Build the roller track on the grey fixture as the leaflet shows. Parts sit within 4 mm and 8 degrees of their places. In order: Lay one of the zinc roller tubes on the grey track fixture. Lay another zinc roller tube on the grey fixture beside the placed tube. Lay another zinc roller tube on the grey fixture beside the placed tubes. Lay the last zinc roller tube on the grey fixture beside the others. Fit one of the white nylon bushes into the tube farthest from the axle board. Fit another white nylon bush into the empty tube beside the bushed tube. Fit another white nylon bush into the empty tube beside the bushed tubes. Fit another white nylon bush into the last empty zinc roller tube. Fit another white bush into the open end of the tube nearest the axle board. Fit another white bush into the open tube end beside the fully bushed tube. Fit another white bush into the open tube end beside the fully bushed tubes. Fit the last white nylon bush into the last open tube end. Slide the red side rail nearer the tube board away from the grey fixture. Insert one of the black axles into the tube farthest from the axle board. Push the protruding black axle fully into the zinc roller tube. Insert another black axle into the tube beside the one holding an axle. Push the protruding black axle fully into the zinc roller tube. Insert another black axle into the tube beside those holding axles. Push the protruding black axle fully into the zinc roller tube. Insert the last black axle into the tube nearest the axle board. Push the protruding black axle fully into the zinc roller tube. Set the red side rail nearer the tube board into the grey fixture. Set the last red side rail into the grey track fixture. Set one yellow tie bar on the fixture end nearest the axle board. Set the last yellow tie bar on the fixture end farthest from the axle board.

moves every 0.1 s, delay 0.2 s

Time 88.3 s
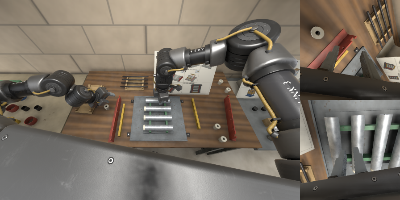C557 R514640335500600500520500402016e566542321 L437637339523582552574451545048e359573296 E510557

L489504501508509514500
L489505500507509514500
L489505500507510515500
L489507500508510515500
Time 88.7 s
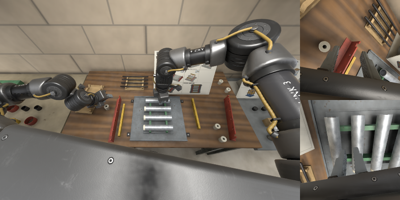C557 R514640335500600500520500402016e566542321 L432638339514579559588463528048e359575296 E510557

L489509501508509514500
L489511500507508514500e488512470
L492509500505507512500e488514468
L495507500504506509500e491518464
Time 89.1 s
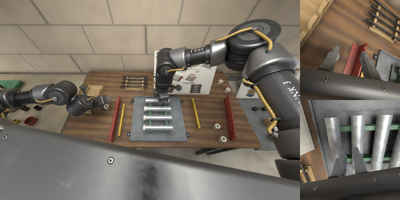C557 R514640335500600500520500402016e566542320 L428642339506575566597481513048e356579288 E510557

L497506501504505508500e493525461
L495508502504504507500e500536455
L494511502503503506500e509548448
L494510502503502504500e513543454
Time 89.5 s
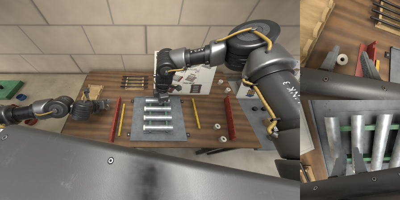C557 R514640335500600500520500402016e566542320 L425646339501573569600495503048e355589273 E510557

L495505502e509525473
Le504510490
hold
hold
